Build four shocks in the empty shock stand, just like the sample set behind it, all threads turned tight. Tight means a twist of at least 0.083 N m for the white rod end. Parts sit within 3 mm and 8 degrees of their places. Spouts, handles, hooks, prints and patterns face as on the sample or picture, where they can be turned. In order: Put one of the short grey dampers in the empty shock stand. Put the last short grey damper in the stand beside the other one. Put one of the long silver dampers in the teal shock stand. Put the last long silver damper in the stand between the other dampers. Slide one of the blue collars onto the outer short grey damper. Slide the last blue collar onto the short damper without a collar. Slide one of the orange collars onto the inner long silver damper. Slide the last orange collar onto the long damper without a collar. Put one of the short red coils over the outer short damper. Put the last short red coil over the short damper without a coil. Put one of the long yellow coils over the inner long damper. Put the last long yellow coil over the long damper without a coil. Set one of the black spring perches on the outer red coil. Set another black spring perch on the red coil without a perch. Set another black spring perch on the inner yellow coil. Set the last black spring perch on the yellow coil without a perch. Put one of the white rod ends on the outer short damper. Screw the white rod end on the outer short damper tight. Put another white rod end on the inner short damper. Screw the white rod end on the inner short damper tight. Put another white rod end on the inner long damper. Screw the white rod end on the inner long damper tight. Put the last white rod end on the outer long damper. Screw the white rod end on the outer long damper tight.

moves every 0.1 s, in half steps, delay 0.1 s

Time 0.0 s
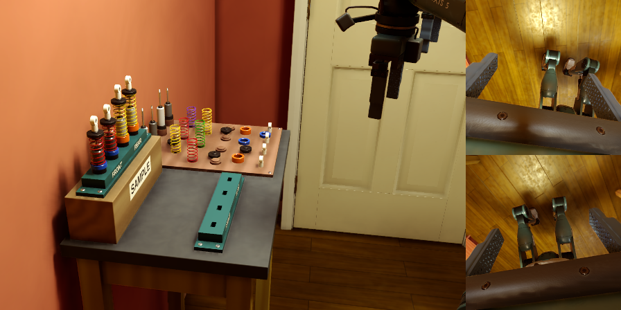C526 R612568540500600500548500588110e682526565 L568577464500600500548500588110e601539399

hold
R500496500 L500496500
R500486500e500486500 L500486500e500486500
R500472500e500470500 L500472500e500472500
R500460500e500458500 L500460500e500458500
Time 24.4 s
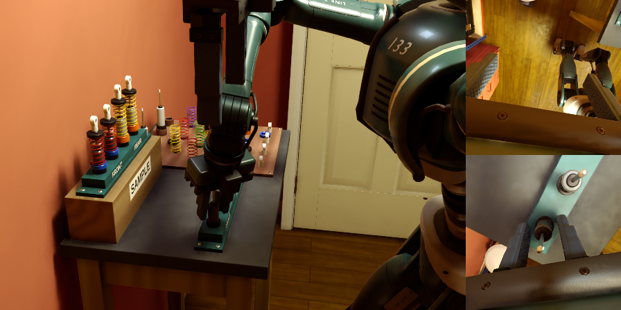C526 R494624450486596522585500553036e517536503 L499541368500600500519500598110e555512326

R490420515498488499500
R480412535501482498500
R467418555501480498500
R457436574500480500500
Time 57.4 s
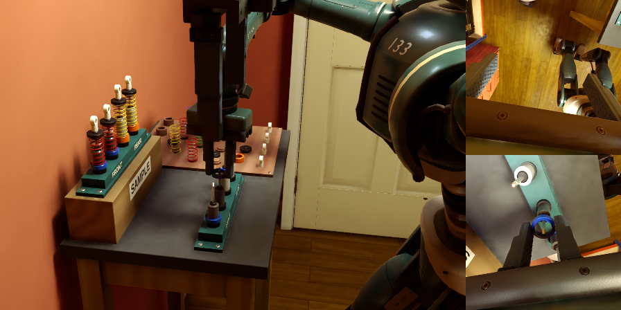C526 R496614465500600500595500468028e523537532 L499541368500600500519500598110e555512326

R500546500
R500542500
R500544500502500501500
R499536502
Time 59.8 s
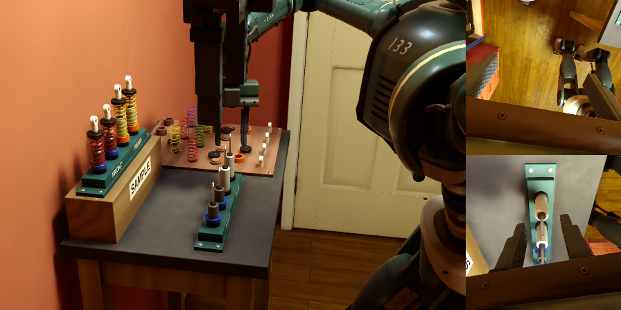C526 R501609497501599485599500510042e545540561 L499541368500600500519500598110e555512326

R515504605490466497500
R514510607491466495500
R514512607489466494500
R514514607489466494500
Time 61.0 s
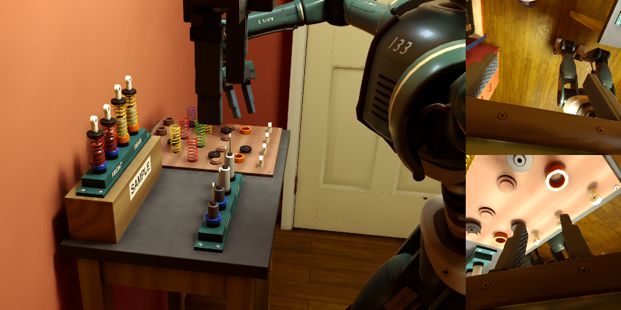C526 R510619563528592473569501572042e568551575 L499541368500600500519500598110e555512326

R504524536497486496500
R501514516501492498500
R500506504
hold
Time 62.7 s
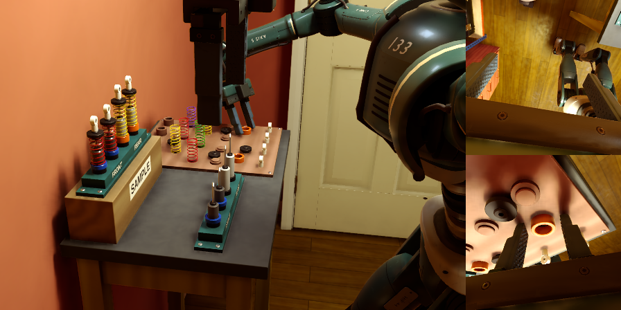C526 R511633569532591475562500578042e563556573 L499541368500600500519500598110e555512326

hold
hold
hold
R500490500
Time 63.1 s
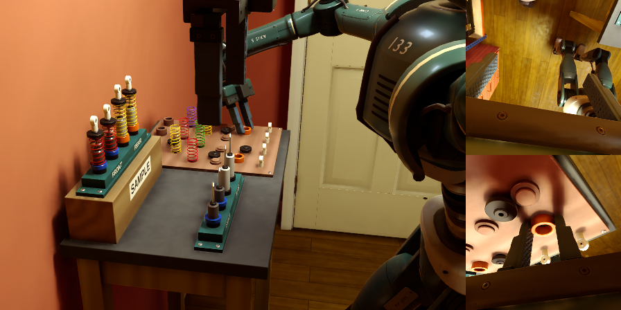C526 R511633569532591475562500578029e563556573 L499541368500600500519500598110e555512326

R499472497500498500495
R498452486500496500500
R495440466500492500500
R494440443500488500500
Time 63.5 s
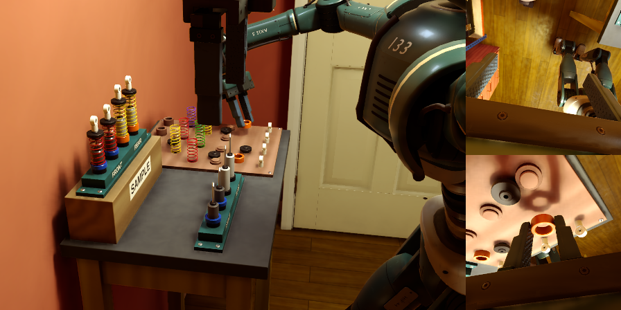C526 R510626567532591475560500580029e564555574 L499541368500600500519500598110e555512326

R491444423501486498500
R487450409498484499500e478478491
R487456405498484499500e471476487
R488460403500484500500
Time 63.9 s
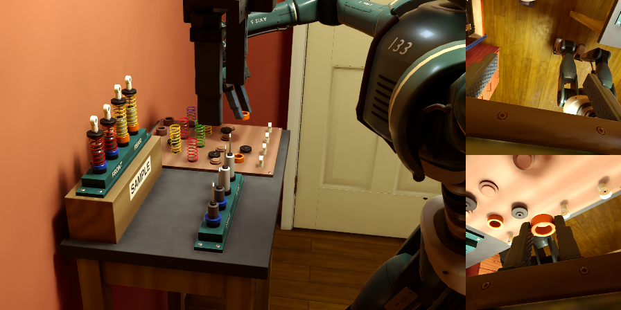C526 R508615551535591479552500586029e563550573 L499541368500600500519500598110e555512326

R487460400500484500500
R487464400498484499500
R485466400498484499500
R484466401500486500500e450480467
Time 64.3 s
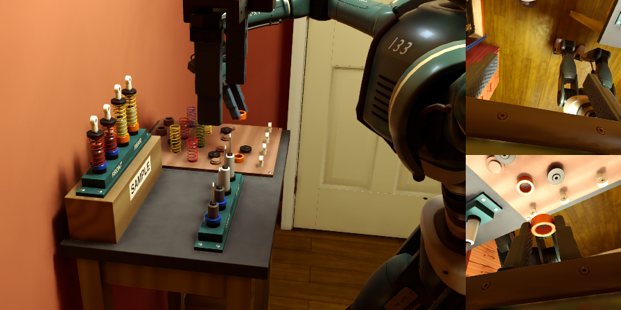C526 R506607530537591483541500591029e555546569 L499541368500600500519500598110e555512326

R485466400500486500500e446478461
R485470400500484500500e444480455
R485472400500484500500e440480446
R485474400500484500500
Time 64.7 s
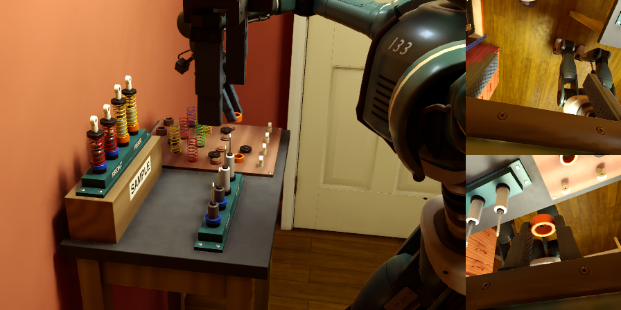C526 R503601509539591488531499595029e544542561 L499541368500600500519500598110e555512326

R484476397500484500500
R486484402498486499500
R487492409497488501500
R490504429499490502500
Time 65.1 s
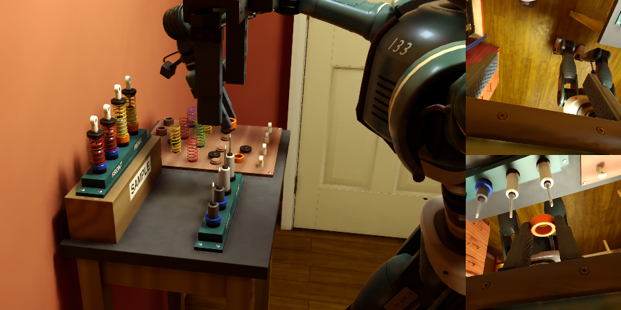C526 R500596488541591492520499598029e532540548 L499541368500600500519500598110e555512326

R493512453500492500500e477500463
R494516477500494500500
R497510492
hold
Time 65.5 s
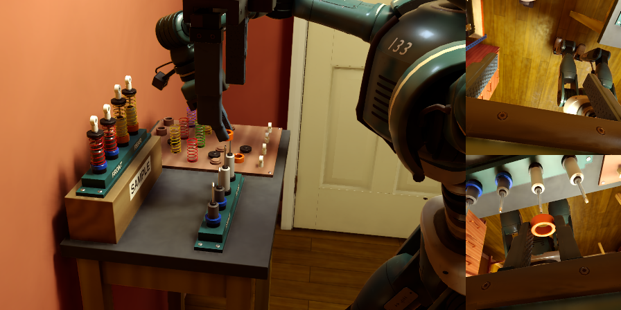C526 R499599479541591494515500599029e526540539 L499541368500600500519500598110e555512326

hold
hold
R500518500
R499540502
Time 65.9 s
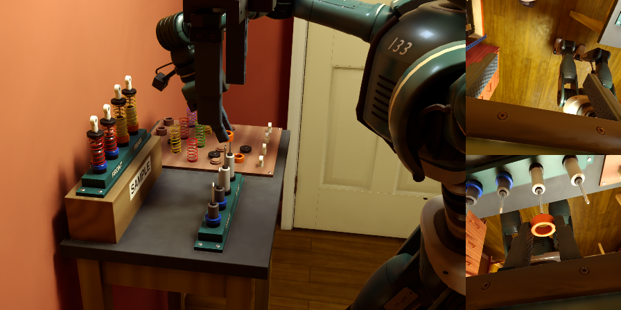C526 R499599479540591494515500599029e526540539 L499541368500600500519500598110e555512326

R499558502
R497562501
R500558500
R500548500
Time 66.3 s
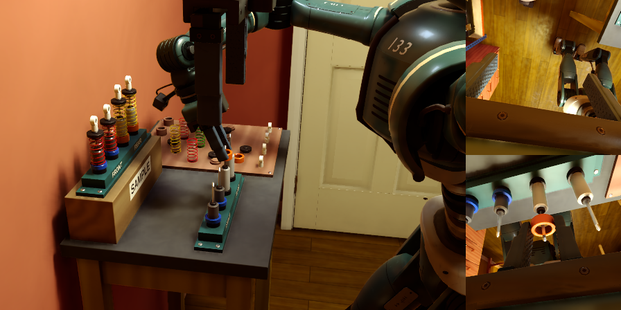C526 R499611479541591494515500599029e525546539 L499541368500600500519500598110e555512326

R500544500
R500548500e497516496
R499548502
R500542500
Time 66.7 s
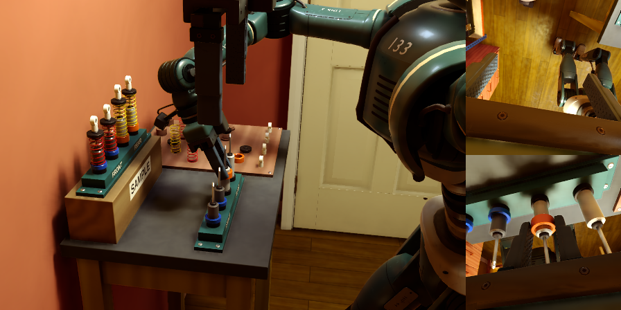C526 R499620479540591494515500599029e524550538 L499541368500600500519500598110e555512326

R500534500
R500522500
R500510500
R500504500
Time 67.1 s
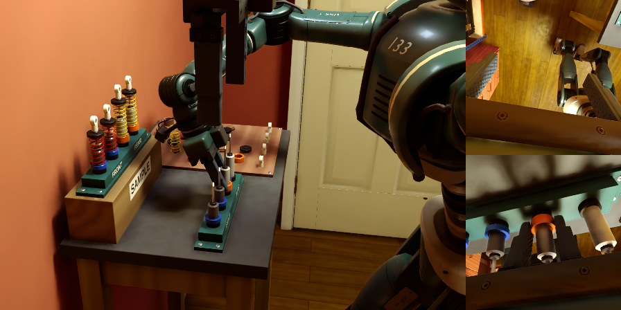C526 R499626479540591494515500599029e524554537 L499541368500600500519500598110e555512326

hold
hold
R500504500500500500513
hold
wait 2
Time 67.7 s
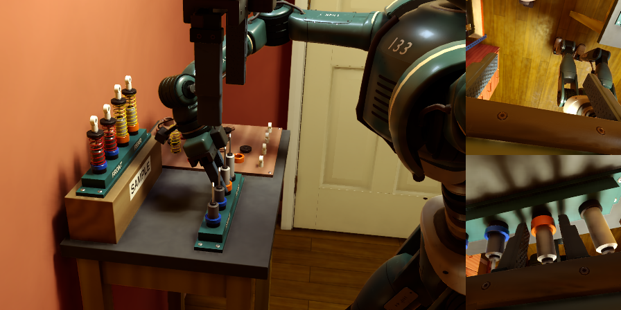C526 R499627479541591494515500599041e524554537 L499541368500600500519500598110e555512326

R500488500502502501500
R497472501
R488450505500502500500
R474434511500504500500
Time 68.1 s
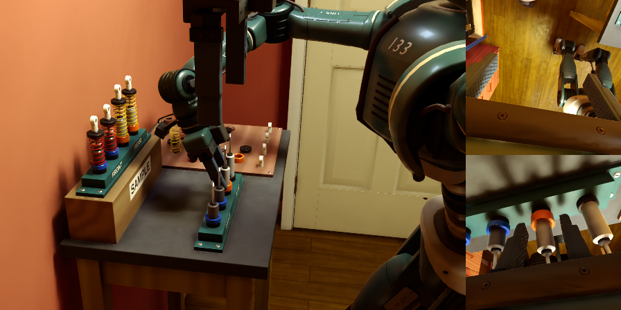C526 R498623480540591494516499599042e524553538 L499541368500600500519500598110e555512326

R468432526500506500500
R472442544500508500500
R486460570500508500500
R505480586498508499500e538486556
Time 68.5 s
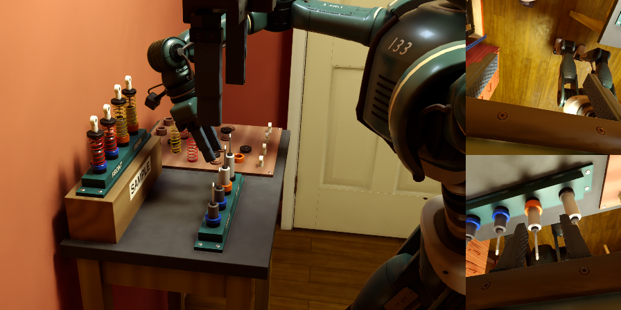C526 R492610486540591492520500598042e525547540 L499541368500600500519500598110e555512326

R519498598500508500500e549492566
R529514596500508500500e553502566
R535528593500508500500e555510563
R539538590500508500500e559514560
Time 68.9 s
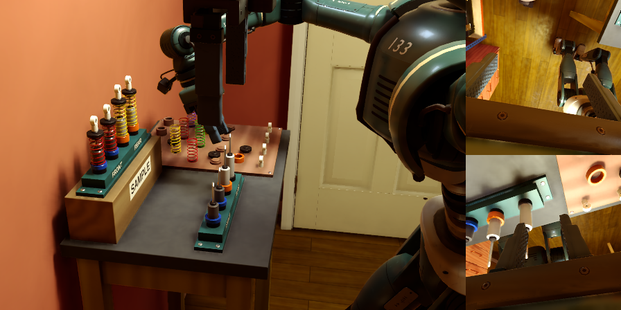C526 R496611506539591489526500597042e535546553 L499541368500600500519500598110e555512326

R540544584501506498500e555514549
R534546572501506498500
R526542554500506500500
R518532534
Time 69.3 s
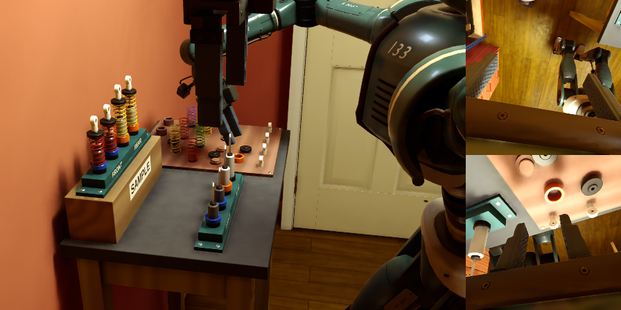C526 R504620523539591488531500595042e546549563 L499541368500600500519500598110e555513326

R511524517500502500500
R503510506
hold
hold
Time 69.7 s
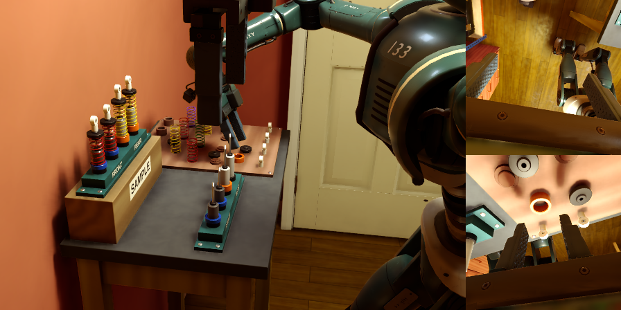C526 R506624526538591487532500595042e549551566 L499541368500600500519500598110e555512326

R498512499
R498526499
R500536500
R499538502
R499532502
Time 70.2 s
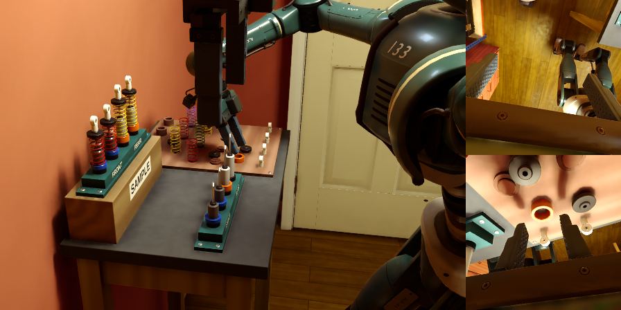C526 R505628526538591487532500595042e548553565 L499541368500600500519500598110e555512326

R500524500
R501512498
R500504500
hold
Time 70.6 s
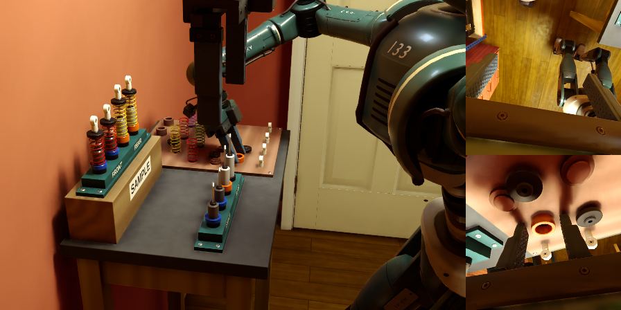C526 R505633526539591487532500595042e547556565 L499541368500600500519500598110e555512326

hold
R500500500500500500484
hold
hold
hold
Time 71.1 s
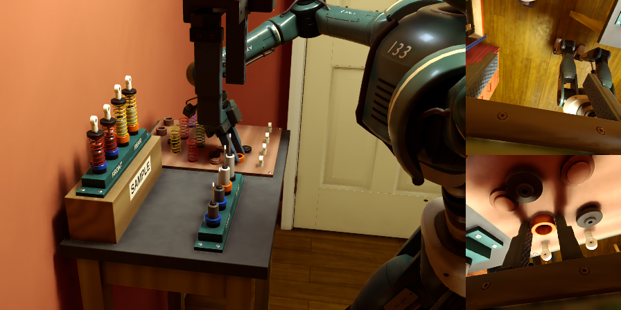C526 R505633526538591487532500595030e547556565 L499541368500600500519500598110e555512326

R500496500
R499480497500500500495
R499458493
R496436478
R494422461
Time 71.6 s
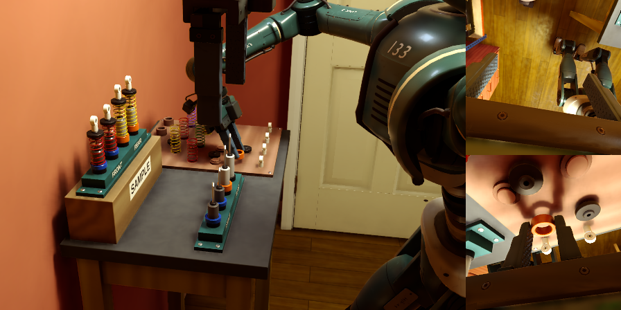C526 R505629526538591487532500595029e548554565 L499541368500600500519500598110e555512326

R491414443e480460483
R489414435e473454474
R488414428e472458472
R489420426
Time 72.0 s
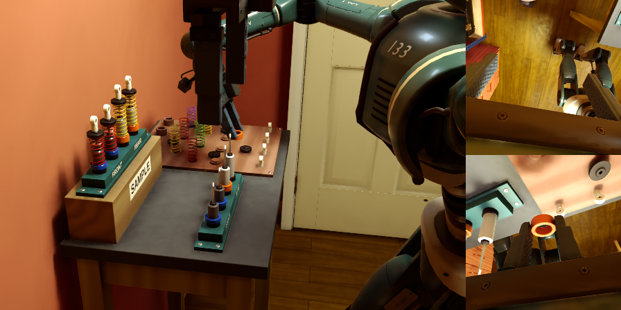C526 R503612515538592487532500595029e545546562 L499541368500600500519500598110e555512326

R489434422
R490456425500500500500
R493482440
R496502460
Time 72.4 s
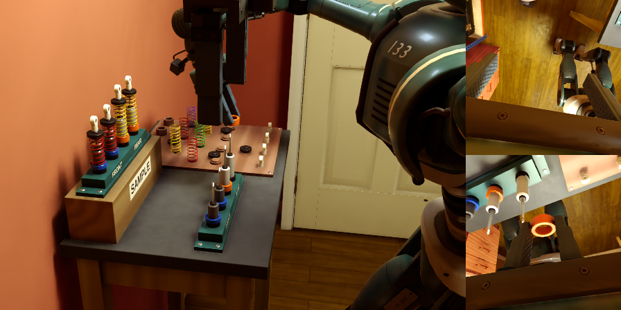C526 R501598500538591487532500595029e538540555 L499541368500600500519500598110e555512326

R499508481
hold
R498500499
hold
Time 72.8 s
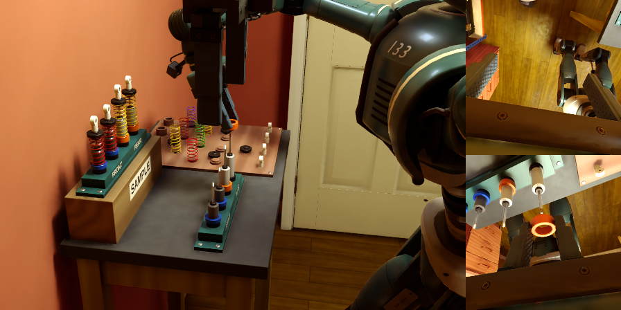C526 R501598494538591487532500595029e535540552 L499541368500600500519500598110e555512326

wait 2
R500520500
R499540502
R501558503e496520500
R499564502
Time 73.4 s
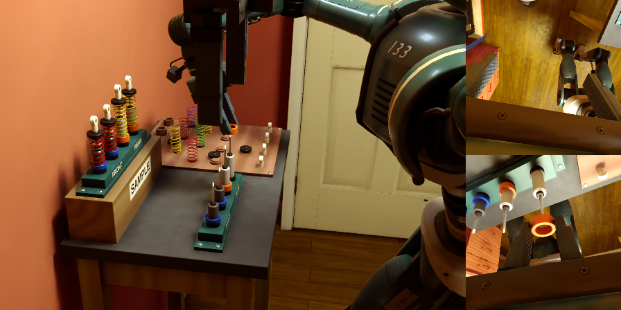C526 R501602494539591487532500595029e535542552 L499541368500600500519500598110e555512326

R500558500
R499548502
R499544502
R500548500
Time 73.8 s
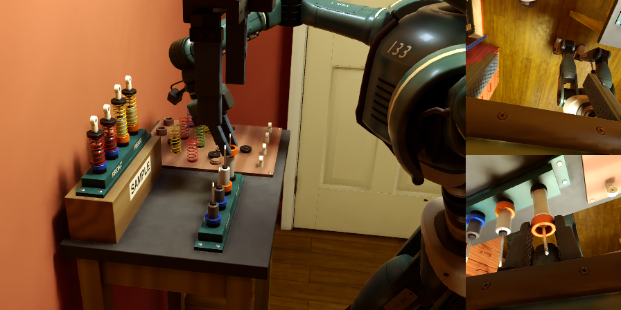C526 R501614494539591487532500595029e534547552 L499541368500600500519500598110e555512326

R500548500
R500544500
R500532500
R500522500
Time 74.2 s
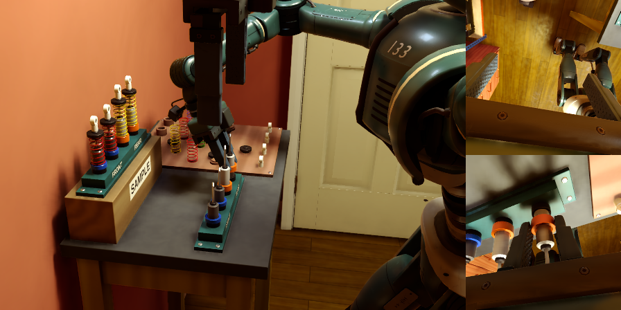C526 R501624494539591487532500595029e533552551 L499541368500600500519500598110e555512326

R499510502
hold
hold
R500504500502500501513
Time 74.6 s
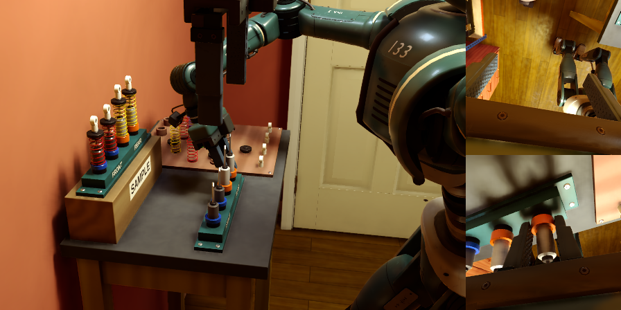C526 R501626494539591487532500595029e532554551 L499541368500600500519500598110e555512326

hold
hold
R500500500
R500496500
R497482501
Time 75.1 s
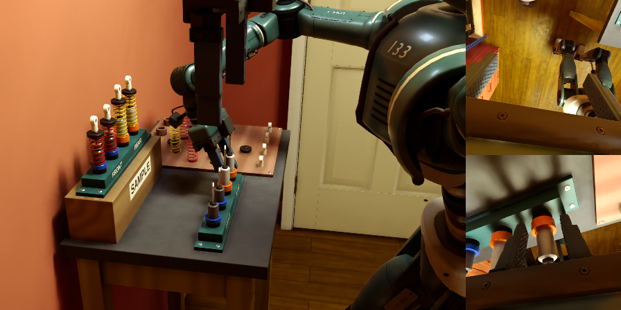C526 R501627494538592488532499595042e532554550 L499541368500600500519500598110e555512326

R494462503502500505500e506472505
R475446514504500513500e505458503
R455438526506500519500
R439444547509500523500
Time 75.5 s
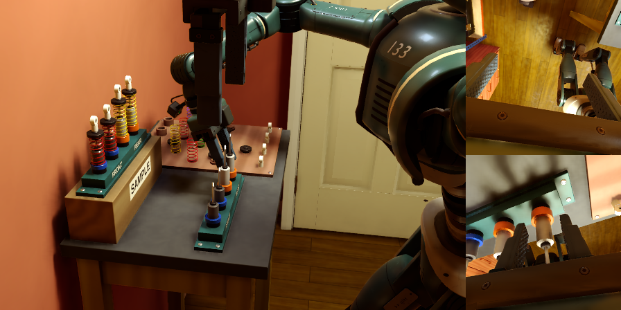C526 R499620495534593489532500595042e533549551 L499541368500600500519500598110e555512326

R433458567509500525497
R438480583509500525500
R447498592509500525500
R459514591509500523500
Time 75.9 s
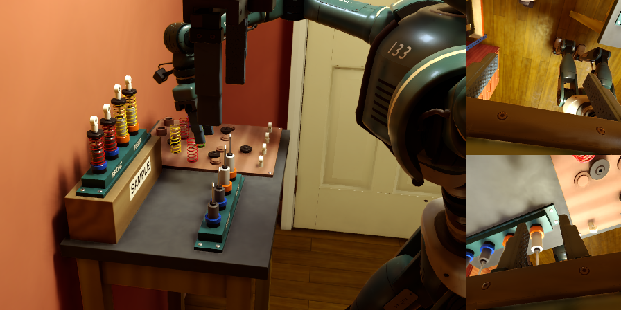C526 R485611508517598494532500595039e537543554 L499541368500600500519500598110e555512326

R469522581507500522500
R480526555505498516500
R489526530505498512500
R494516511
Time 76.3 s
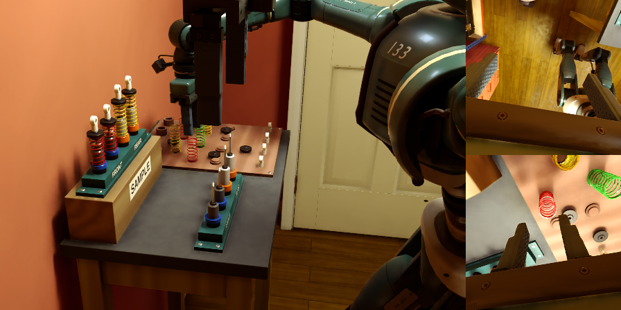C526 R478615524503600499532500595039e542545560 L499541368500600500519500598110e555512326

R499506502
R500500500
hold
R500502500
R500514500
R500528500e496504498
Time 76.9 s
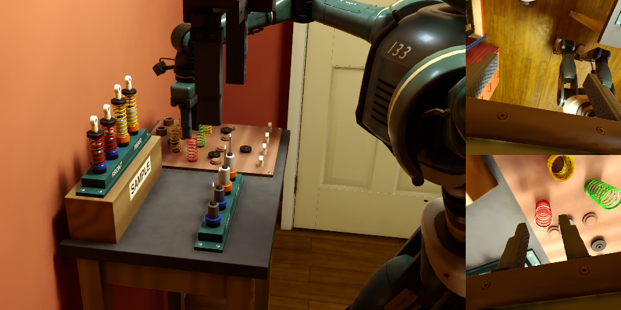C526 R478617526500600501531499595039e543546560 L499541368500600500519500598110e555512326

R500540500
R500542500
R500538500
R500526500499502502500
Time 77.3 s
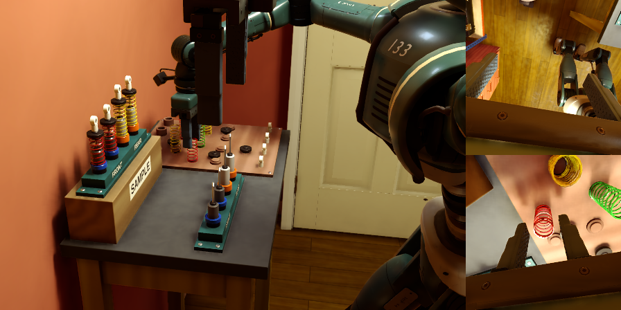C526 R478624526500600501531499595039e542548560 L499541368500600500519500598110e555512326

R500514500
hold
R500500500
hold
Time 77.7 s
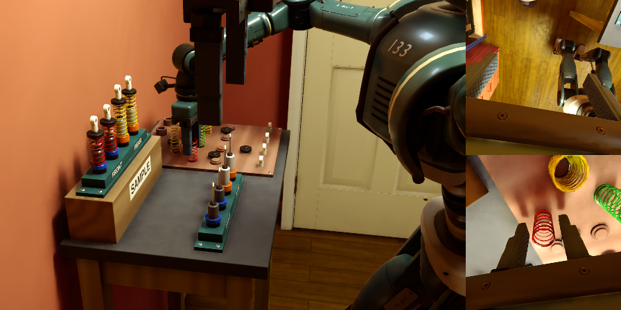C526 R478628526500600500532500595039e541550560 L499541368500600500519500598110e555512326

R500498500500498500483
hold
R500500500500500500500
hold
R500498500
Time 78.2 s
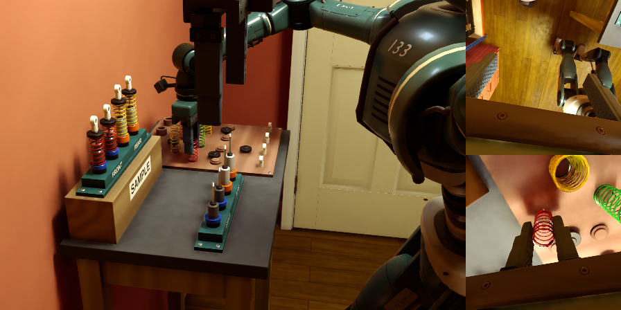C526 R478628526500600500532500595025e541550560 L499541368500600500519500598110e555512326

R500482500500500500496
R500464496
R503446481
R507436461
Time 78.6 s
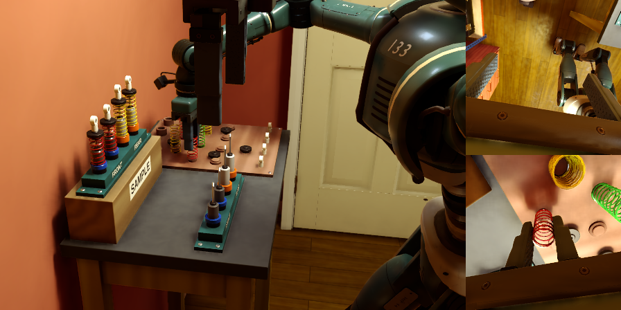C526 R478624526500600500532500595025e542549560 L499541368500600500519500598110e555512326

R513436437
R517444421
R518452410
R518458406e469470464
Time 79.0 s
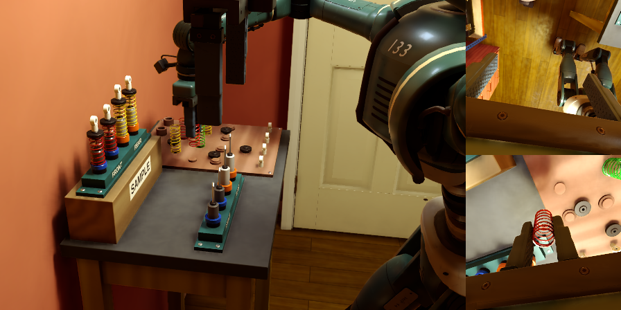C526 R480612514499600500532500595025e540543558 L499541368500600500519500598110e555512326

R519462404e469472461
R519464404e469472456
R520470402e467478451
R518472401e467478447
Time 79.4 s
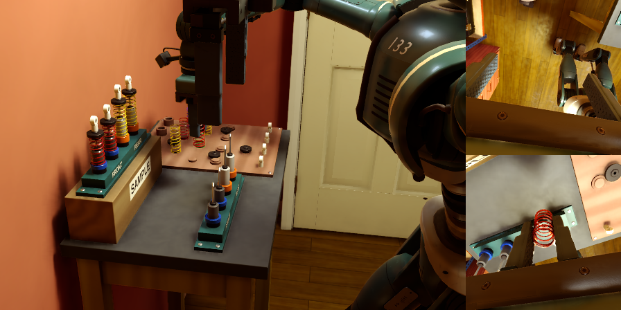C526 R484603494500600500532500595025e534537550 L499541368500600500519500598110e555512326

R521474400
R521476400
R519478399
R518482401
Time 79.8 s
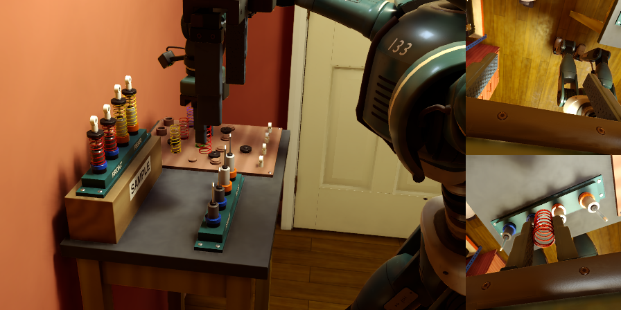C526 R489598473500600500532500595025e527533538 L499541368500600500519500598110e555512326

R519490408
R517498421
R511510445
R506516467
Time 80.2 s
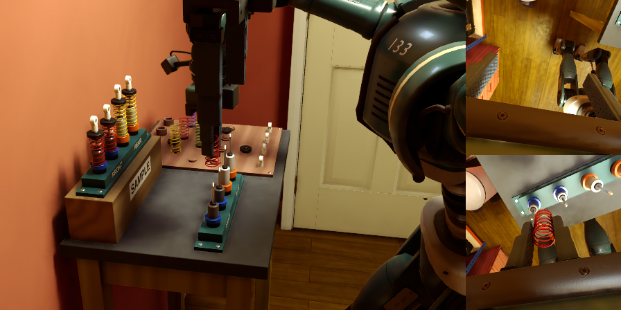C526 R493595454500600500532500595025e522531523 L499541368500600500519500598110e555512326

R501514485
hold
hold
hold
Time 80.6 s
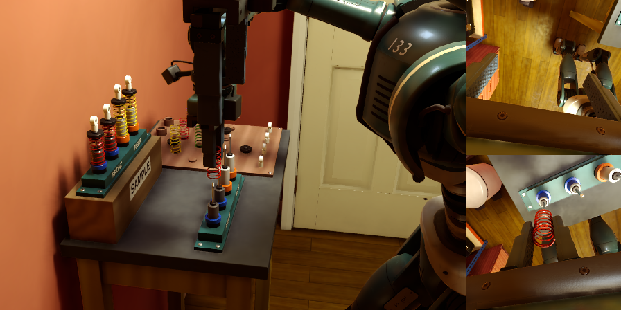C526 R494598449500600500532500595025e520533520 L499541368500600500519500598110e555512326

R499518502e500500500
R498538504
R498556504
R497560501
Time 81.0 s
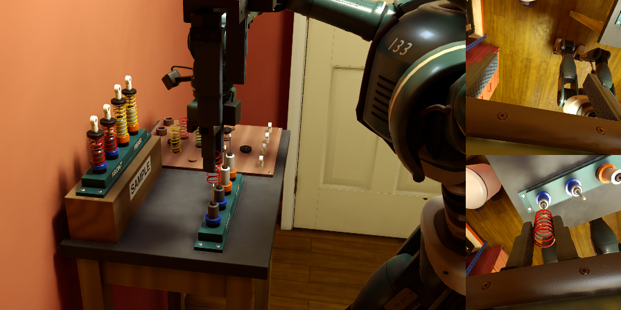C526 R494601450500600500532500595025e520533519 L499541368500600500519500598110e555512326

R499554502
R499544502
R500540500
R500536500
